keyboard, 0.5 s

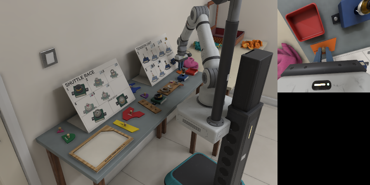R 314 818 1728, 0 100 0, -77 0 -64, 13. Base. Camera 844, -2 51 86, 100 3 0

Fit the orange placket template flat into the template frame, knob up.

> a6 r63 s13 x5
